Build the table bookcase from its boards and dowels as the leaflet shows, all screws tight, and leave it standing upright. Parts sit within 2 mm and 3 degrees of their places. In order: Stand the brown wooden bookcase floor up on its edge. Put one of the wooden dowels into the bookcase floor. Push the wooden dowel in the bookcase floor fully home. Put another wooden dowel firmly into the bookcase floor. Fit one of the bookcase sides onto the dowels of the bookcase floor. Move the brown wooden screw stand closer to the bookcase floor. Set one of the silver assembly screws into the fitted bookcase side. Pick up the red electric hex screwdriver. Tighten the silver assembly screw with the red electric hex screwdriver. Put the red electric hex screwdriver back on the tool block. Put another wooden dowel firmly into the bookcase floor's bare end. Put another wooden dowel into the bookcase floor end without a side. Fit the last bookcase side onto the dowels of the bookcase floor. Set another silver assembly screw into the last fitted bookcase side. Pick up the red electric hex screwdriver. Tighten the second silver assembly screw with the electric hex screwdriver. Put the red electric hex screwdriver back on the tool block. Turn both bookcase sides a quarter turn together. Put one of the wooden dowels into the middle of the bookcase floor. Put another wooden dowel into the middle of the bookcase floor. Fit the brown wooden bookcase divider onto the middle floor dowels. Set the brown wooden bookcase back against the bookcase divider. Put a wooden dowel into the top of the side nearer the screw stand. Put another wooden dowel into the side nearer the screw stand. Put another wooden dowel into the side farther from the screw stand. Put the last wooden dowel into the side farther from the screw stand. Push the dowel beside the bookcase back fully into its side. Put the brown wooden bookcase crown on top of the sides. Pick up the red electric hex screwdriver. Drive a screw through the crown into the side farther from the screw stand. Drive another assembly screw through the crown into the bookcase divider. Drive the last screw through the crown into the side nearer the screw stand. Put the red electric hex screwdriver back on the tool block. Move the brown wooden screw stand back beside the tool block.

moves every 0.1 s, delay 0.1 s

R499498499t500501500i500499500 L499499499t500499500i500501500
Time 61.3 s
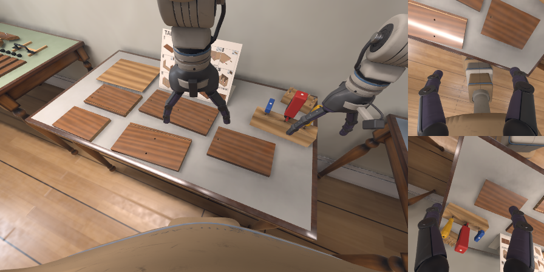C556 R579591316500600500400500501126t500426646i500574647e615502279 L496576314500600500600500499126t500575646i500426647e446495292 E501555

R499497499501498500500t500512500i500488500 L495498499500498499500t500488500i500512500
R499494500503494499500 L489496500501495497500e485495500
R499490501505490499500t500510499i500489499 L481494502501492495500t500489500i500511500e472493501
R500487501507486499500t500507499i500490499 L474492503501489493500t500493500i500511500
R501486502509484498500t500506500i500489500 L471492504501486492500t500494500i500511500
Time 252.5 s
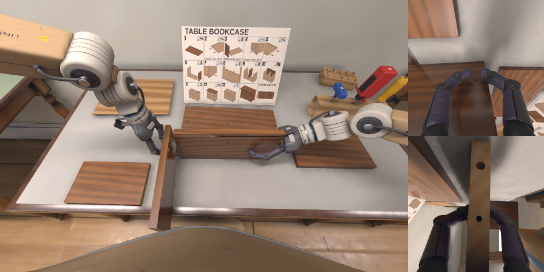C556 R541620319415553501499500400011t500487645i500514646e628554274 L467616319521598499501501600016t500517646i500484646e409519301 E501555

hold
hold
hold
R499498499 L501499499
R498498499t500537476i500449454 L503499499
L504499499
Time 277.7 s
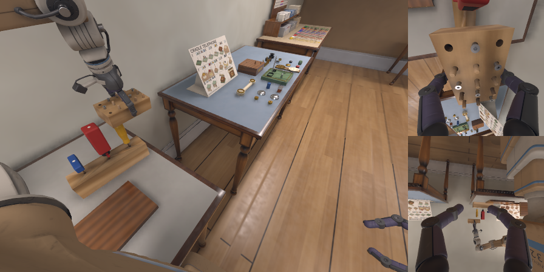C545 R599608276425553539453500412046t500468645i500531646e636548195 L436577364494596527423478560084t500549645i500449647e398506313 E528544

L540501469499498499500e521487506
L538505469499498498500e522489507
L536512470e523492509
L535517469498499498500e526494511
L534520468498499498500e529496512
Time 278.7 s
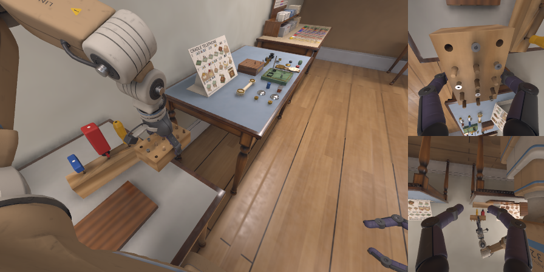C545 R599608276425553539453500412046t500468645i500531646e635548195 L472594333496596526418481555084t500549645i500449647e430499322 E528544

L527525469499500498500
L523527470499501498500
L521529471499502498500e546516504
L520529471499502498500e547519500
L518528473499502498500e542522499
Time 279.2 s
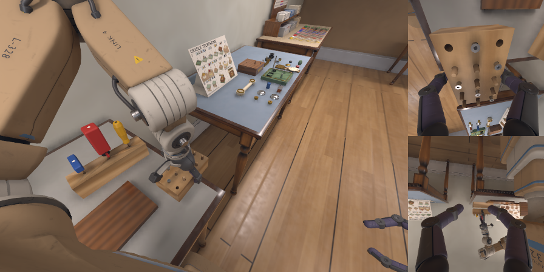C545 R599608276425553539453500412046t500468645i500531646e635548195 L486610318498597526419484556084t500549645i500449647e457506325 E528544

L515527477e537524498
L509526484500501498500e529524498
L504525490t500456490i500568471
L501521496
L499517499
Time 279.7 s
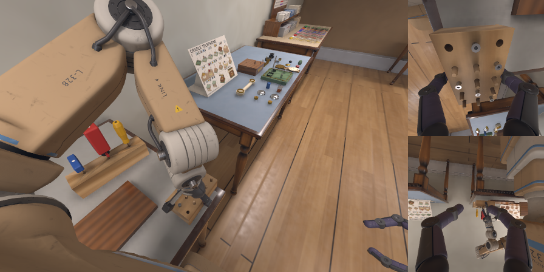C545 R598608276425553539453500412046t500468645i500531646e635548195 L491624311500597526419485557084t500549645i500449647e471519325 E528544

L498513499
L499508499
L499502499
hold
hold
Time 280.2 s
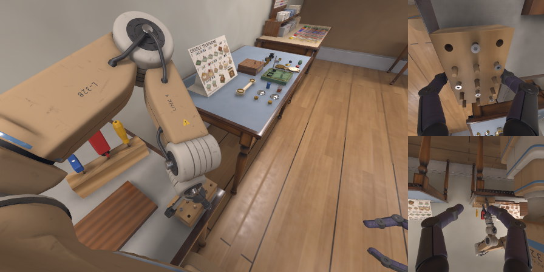C545 R598608276425553539453500412046t500468645i500531646e635548195 L491629311500597525419485557084t500549645i500449647e473523325 E528544

hold
hold
hold
L498498500
L497498500
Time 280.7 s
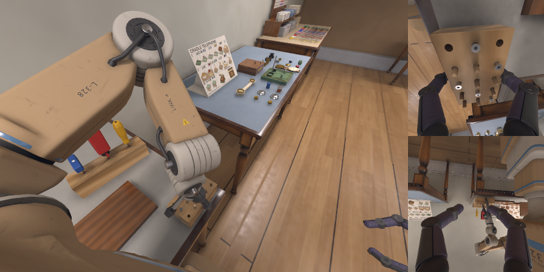C545 R598608276425553539453500412046t500468645i500531646e635548195 L491629311500597525419485557084t500549645i500449647e473523326 E528544

hold
L498498499
hold
hold
hold
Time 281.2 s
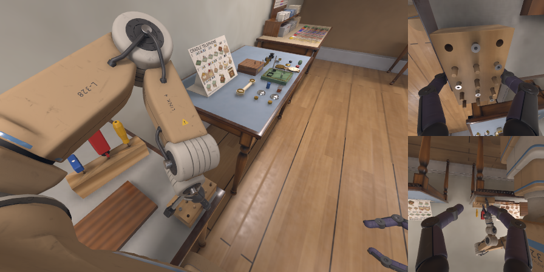C545 R598608276425553539453500412046t500468645i500531646e635548195 L491629311500597525419485557084t500549645i500449647e472524326 E528544

L499499499
L499501500
L498502500
L498502499
L499502499499500499500
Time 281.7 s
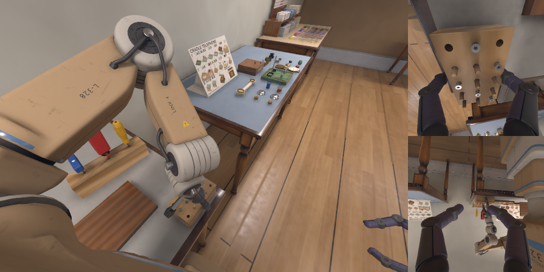C545 R598608276425553539453500412046t500468645i500531646e635548195 L490631311500597525419485557084t500549645i500449647e473525326 E528544

L499502499
L499501500
L499498499
hold
L499498500
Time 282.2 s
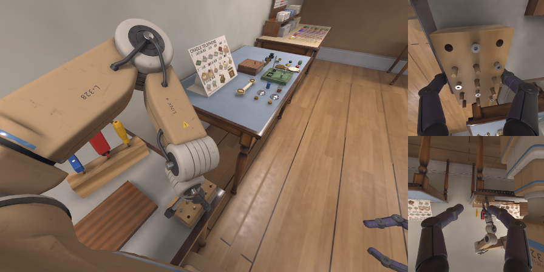C545 R598608276425553539453500412046t500468645i500531646e635548195 L491632311501597524419486557084t500549645i500449647e472526327 E528544

hold
hold
hold
L499499500t500468496i500552486
Lt500490500i500516500
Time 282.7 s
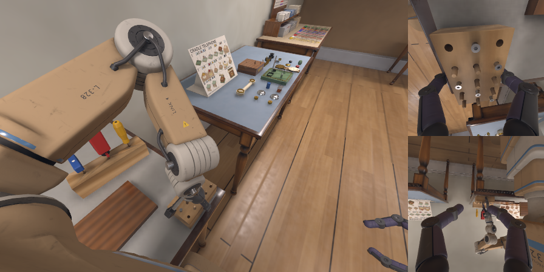C545 R598608276425553539453500412046t500468645i500531646e635548195 L491632311501597524419486557084t500549645i500449647e472526327 E528544

Lt500501500i500499500
Lt500503500i500497500
Lt500506500i500496500
Lt500517500i500486500
L498499499t500514500
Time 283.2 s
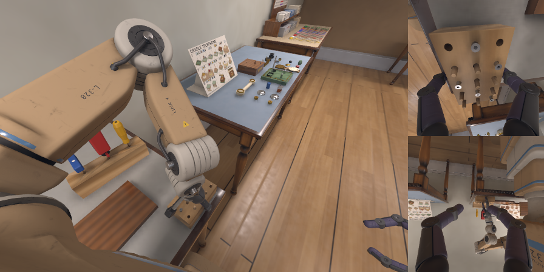C545 R598608276425553539453500412046t500468645i500531646e635548196 L491632311501597524419486557100t500558646i500442647e472526327 E528544

Lt500507500i500494499
hold
Li500502500
Lt500499500
hold
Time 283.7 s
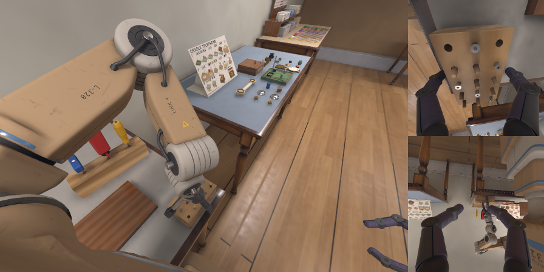C545 R598608276425553539453500412046t500468645i500531646e635548195 L491632311501597524419486557112t500565646i500436647e472526327 E528544

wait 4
L498499499
hold
hold
hold
L499494499
L499489499
L499483500
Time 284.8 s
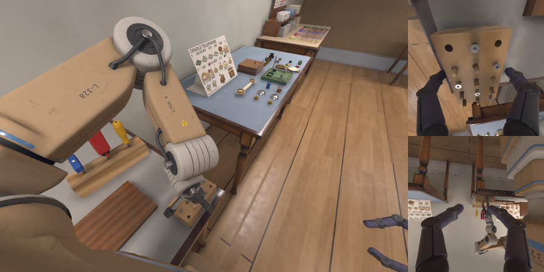C545 R598608276425553539453500412046t500468645i500531646e635548195 L490630311501597524419486557112t500565646i500436647e471524327 E528544

L500478500
L500471500
L499468499
L499472499
L499479500
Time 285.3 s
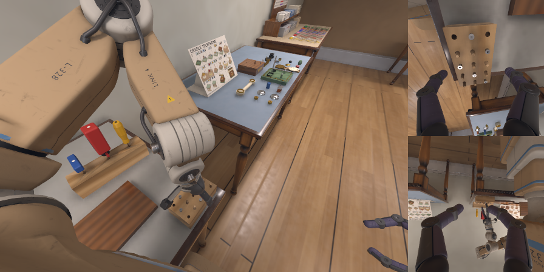C545 R599608276425553539453500412046t500468645i500531646e635548196 L491616311502597525419487557112t500565646i500436647e466512324 E528544

L499488500
hold
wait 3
Lt500503501i500497500
Lt500507501i500494500
Lt500509500i500492500
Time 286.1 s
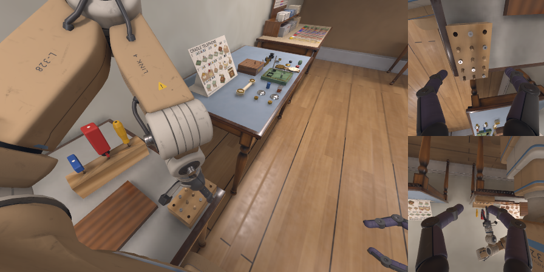C545 R599608276425553539453500412046t500468645i500531646e635548196 L491613311501597524419486557116t500567646i500434647e465509324 E528544

Li500493500
hold
Li500499500
hold
hold
L499498502499497500500t500488500i500512500
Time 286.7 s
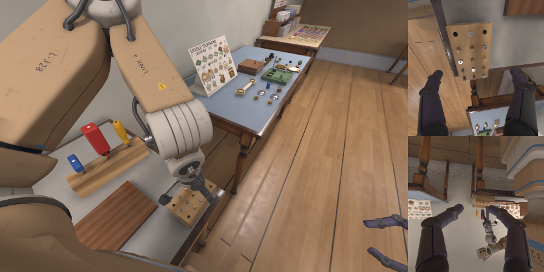C545 R599608276425553539453500412046t500468645i500531646e635548196 L491613311501597524419486557126t500574646i500426647e465509324 E528544

L500497505498493499500t500487500
L500497508497489499500t500489500i500511500
L500497511496485498500t500493500i500510500e485499505
L500497512495483498500t500494500i500511500
L501496512495484498500t500495500i500511500
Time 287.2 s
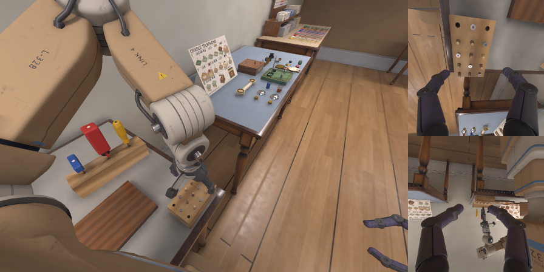C545 R599608276425553539453500412046t500468645i500531646e635548195 L492612316499598518408491539097t500558646i500444647e458509326 E528544

L500496512495484498500t500494500i500510500
L500497511495484498500t500493500i500511497
L500497511495484498500t500493500i500511493
L501496512496483498500t500492500i500512487
L501496512496483498500t500492497i500512487
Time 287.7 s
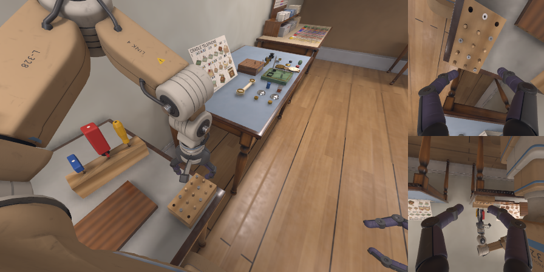C545 R599608276425553539453500412046t500468645i500531646e635548195 L492611322498600508401497510069t500548646i500462640e451511329 E528544

L500497512495484498500t500492494i500510491
L500498511495484498500t500493491i500510495
L500500510496485498500t500490488i500509498
L500510506498491499500t500489489i500506499e501508503
L499520503499496500500t500491493i500505500
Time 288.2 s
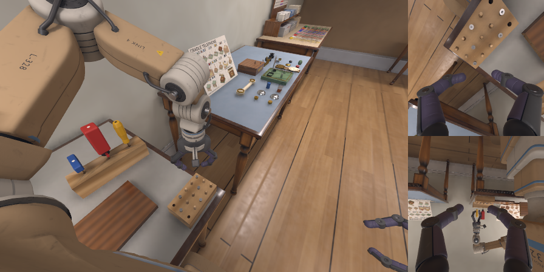C545 R599608276425553539453500412046t500468645i500531646e635548195 L493612327499600500401499484039t500532633i500477631e447514331 E528544

L499520500t500494497i500505500
L499515500t500495500
L498507499t500496500
L498502499t500494500i500501500
Lt500493497i500507496
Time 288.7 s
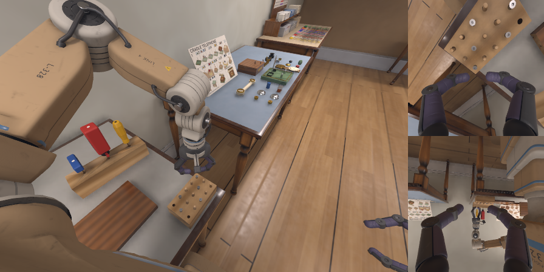C545 R599608276425553539453500412046t500468645i500531646e635547195 L493619328499600500401499483025t500524630i500482631e448519332 E528544

Lt500496500i500501500
Lt500498499i500505498
Lt500492497i500513494
Lt500499501i500497501
Li500494503
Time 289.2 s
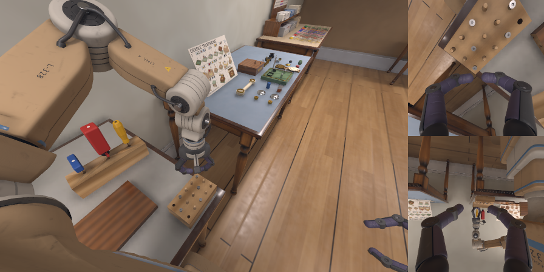C545 R599608276425553539453500412046t500468645i500531646e635547195 L493619327499600500401499483007t500515627i500491626e448519332 E528544

hold
hold
L500506499500500499500
L501513499
L500515500
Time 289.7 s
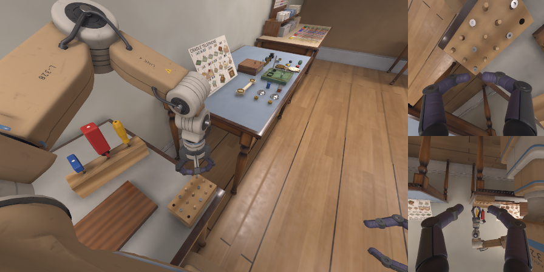C545 R599608276425553539453500412046t500468645i500531646e635547195 L494622327500600500401500483019t500518630i500482631e449521333 E528544

L500512500
L499508500
L499505499
L499502499
hold
